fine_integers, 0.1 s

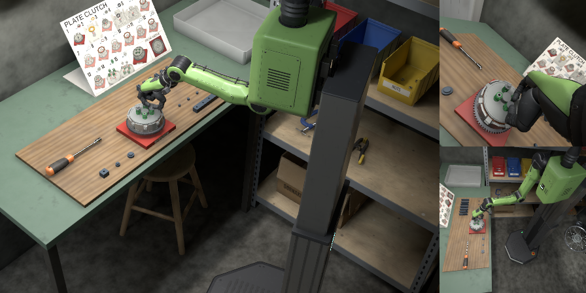R 542 -195 963, 0 0 -100, 99 -12 0, 4, tips 18 33 106, 19 59 108, 6 45 70, -10 42 62. Base. Camera -223 1238 2317, 24 -68 -69, -93 -37 4
54165,-19469,96345,-23464,-20878,-29,434,1810,3252,10593,1866,5872,10797,607,4499,6976,-997,4159,6186,0,0,0

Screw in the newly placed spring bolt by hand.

54204,-19553,96341,-23477,-20878,-20,319,910,3352,10593,2666,5672,10797,603,4496,6893,-995,4157,6151,3,0,-3
